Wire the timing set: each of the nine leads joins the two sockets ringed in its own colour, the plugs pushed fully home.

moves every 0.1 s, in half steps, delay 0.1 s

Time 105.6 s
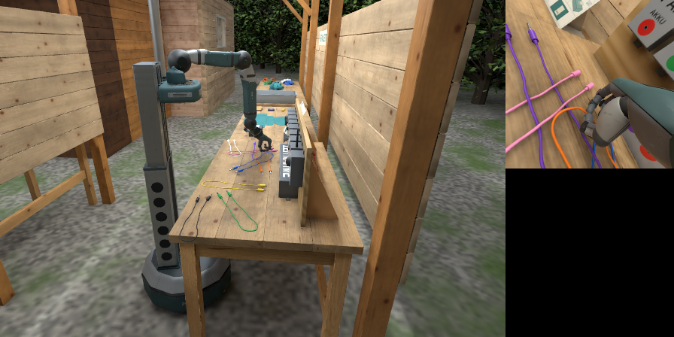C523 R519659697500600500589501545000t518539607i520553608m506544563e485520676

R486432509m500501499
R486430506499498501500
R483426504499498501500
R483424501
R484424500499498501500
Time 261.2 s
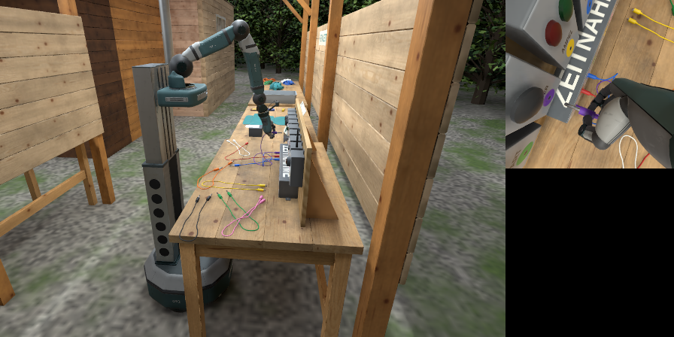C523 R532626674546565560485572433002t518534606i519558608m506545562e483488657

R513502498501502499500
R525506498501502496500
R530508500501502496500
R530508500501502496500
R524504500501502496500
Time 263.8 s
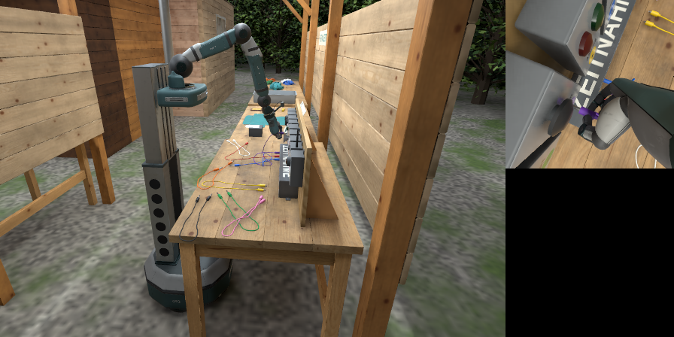C523 R543627674550561561492573432001t518535606i519557608m506545563e485492656

R521496500t503521487i505479485
R521496500499498499500t503523486i505477483
R521496500
R524496500
R526496501
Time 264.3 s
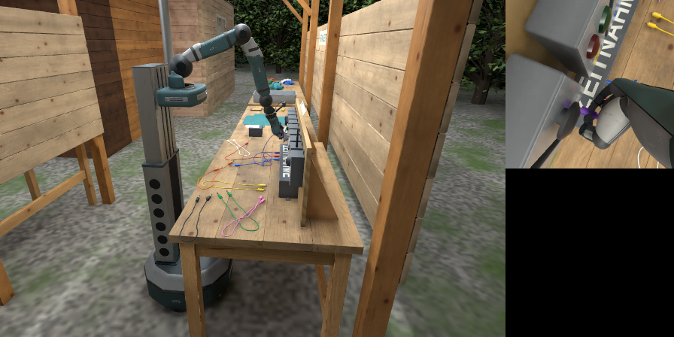C523 R545627673550562561493573432000t517536605i518557607m506545562e486493655

R527494503
R524494503
R521494503
R521496500
R523494501
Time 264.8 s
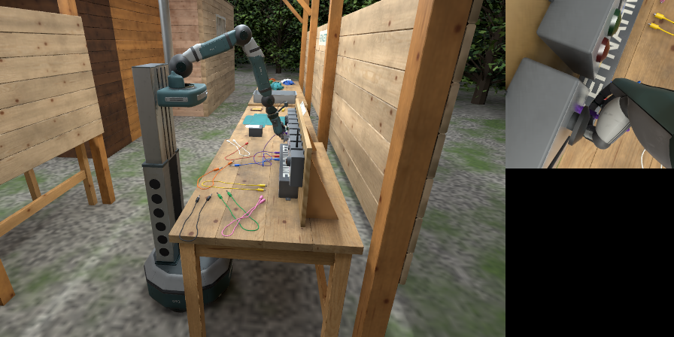C523 R547627673550562561492573432000t517536605i518558607m506545562e486494655

R526494501
hold
hold
R523494504
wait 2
R516496503t505521487i505478485
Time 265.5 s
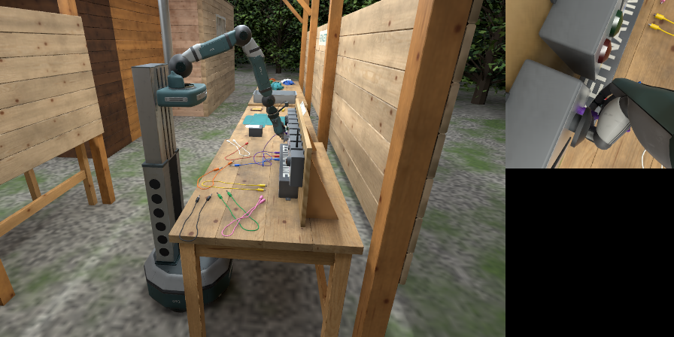C523 R548627673550562561492573432000t515536605i518558608m506545562e486494655

R510498501t504518490i504481488
R504498501t504516491i504483489
R500500500t503511494i502487493
R500500500t501504498i501495498
Rt499500500i498500500
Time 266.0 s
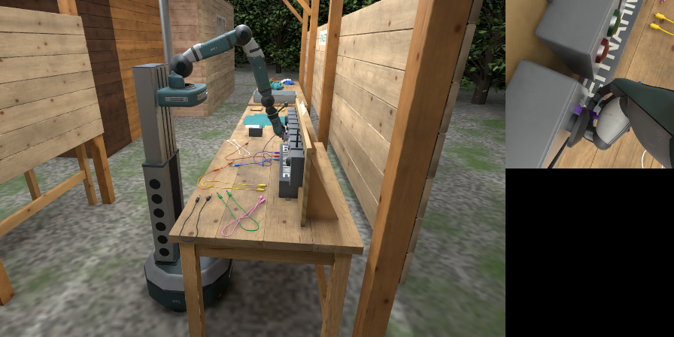C523 R547627673550562561493573432002t517535606i524558609m506545562e486494655

Rt498498500i495502499
Rt499496500i498504499
Rt501494501i498506499m500499505
Rt502495500m500498507
Rt502499500m500499508
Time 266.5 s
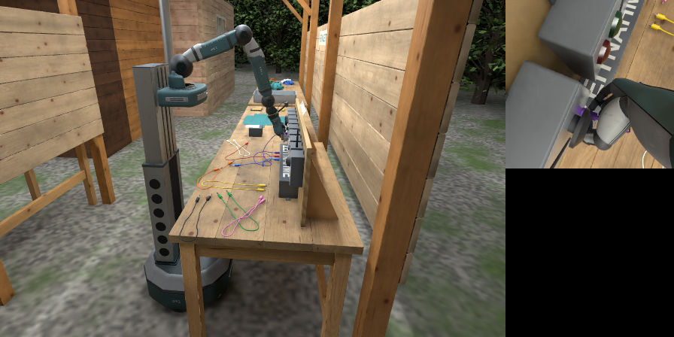C523 R548627673550561561493573432011t516528606i517565608m506543568e486493655

Rm500500506
Rt501501500i500499500m500500504
Rm500500503
hold
hold
R481492494
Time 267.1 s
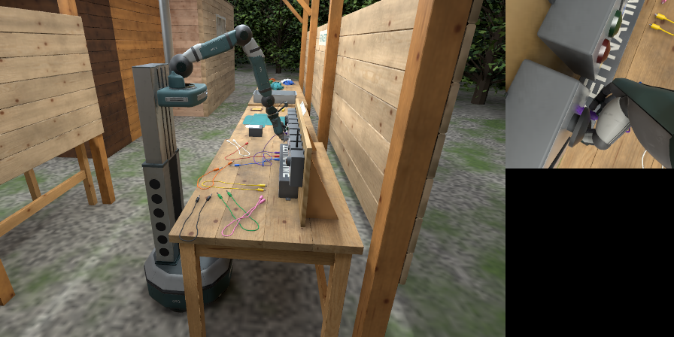C523 R548627673550562561493573432010t517529606i517564608m507543574e486493655

R460484488t500499500i500502500
R440476492
R431472506499492499500t500497500i500503499
R433468539495472490500
R438466576490450481500
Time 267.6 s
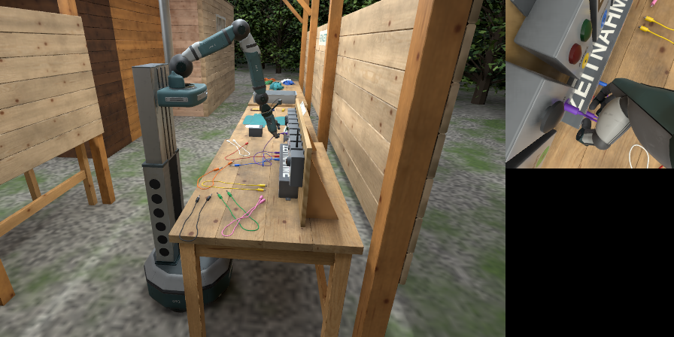C523 R534621674547561564501572431014t517527606i517567607m506544574e481484656

R444466600487436472500
R446472609485430468500
R444494614485430468500
R443518612485432468500
R437544607487438470500
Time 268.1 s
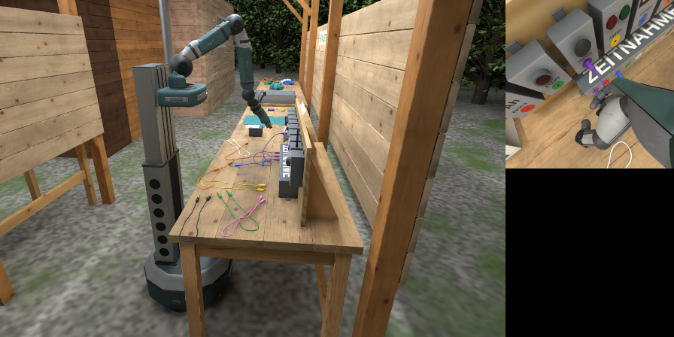C523 R520616698523561576553558438015t517526606i517568607m506544574e475484671

R432560595490442469500
R427574582491448471500
R425582575491452474500
R428586572493454475500
R432586571493456475500
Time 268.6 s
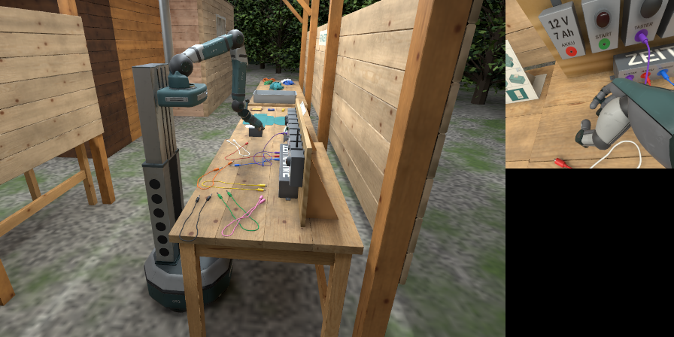C523 R500635722500566575590532472015t517526606i517568607m506544574e475506690

R437586567494458476500
R446582561496464478500
R468572542498476485500
R490558520499490492500
R502534504
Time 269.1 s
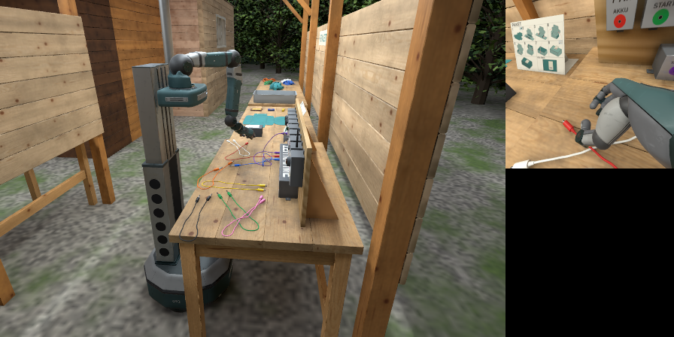C523 R490653734491570571599516496015t517526606i517568607m506544574e470528700

R503514500
hold
R500500500
hold
hold
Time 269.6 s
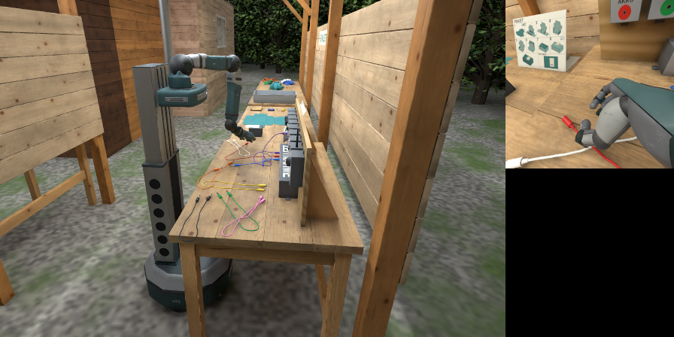C523 R490656734492569571599516496015t517526606i517568607m506544574e470530700

hold
R499500501
hold
R500500500500500500500
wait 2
R497510519500496500500
R497522537500494500500
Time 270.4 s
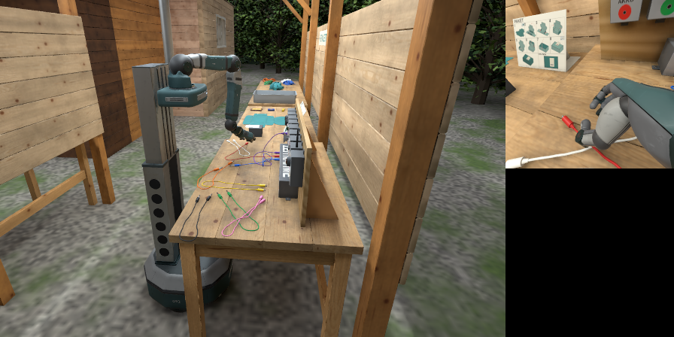C523 R490657735491569571599516497015t517526606i517568607m506544574e469530700

R496528550500492500500
R496530553500492500500
R497530548500492500500
R497530537500494500500
R498528520
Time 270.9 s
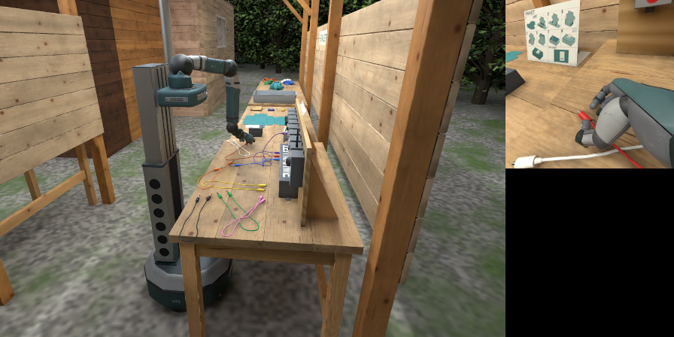C523 R489666748486569571599516504015t517526606i517568607m506544574e464538704

R499526507
R500516500
hold
Rt500505500i500496500
Ri500496501
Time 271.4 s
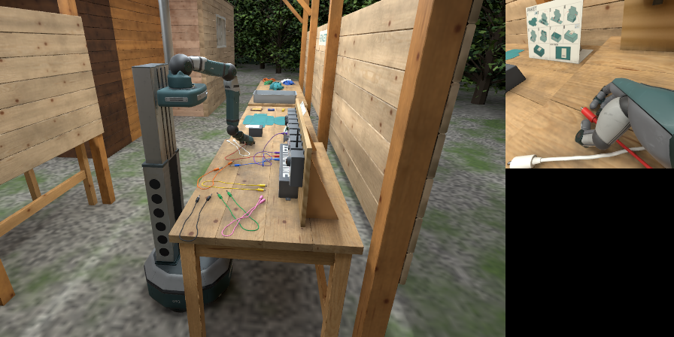C523 R489668749486570571599515504011t517528606i517566607m506543573e464541704

Ri500496501
Ri500495500
Rt500501500i501495500m500501501
Rt500498500i501495500
Rt500497500i501495500
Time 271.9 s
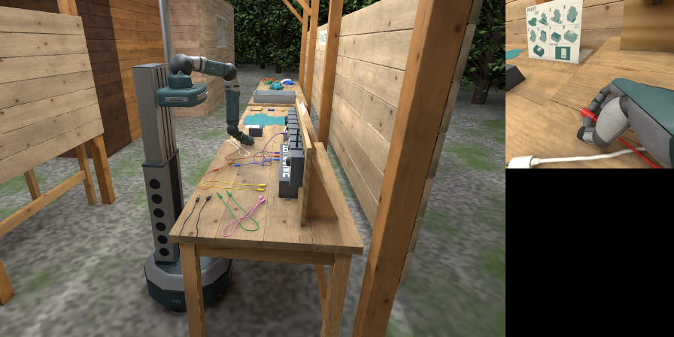C523 R489668748486570571599515504006t517531606i518560608m506543573e464541703

Rt500497500i500495500
Ri500495500
Ri500495500
Rt500502500i500499499
Rt500504499i500498498m500501499
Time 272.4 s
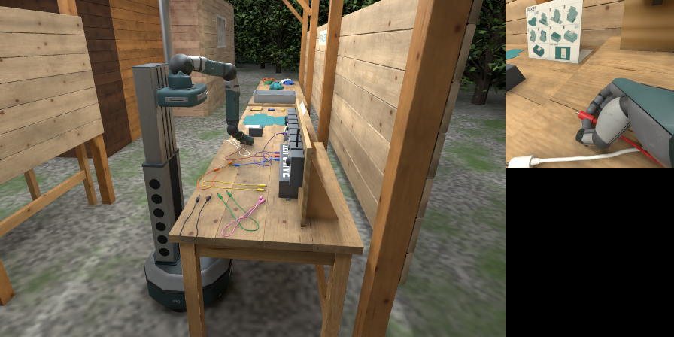C523 R489668748486570570599515504005t517529607i519555608m506543573e464541703

Rt501506498i501496497m500500497
Ri501495497m500500497
Rt500505498i501493497m500500497
Rm500500497
Rm500500497
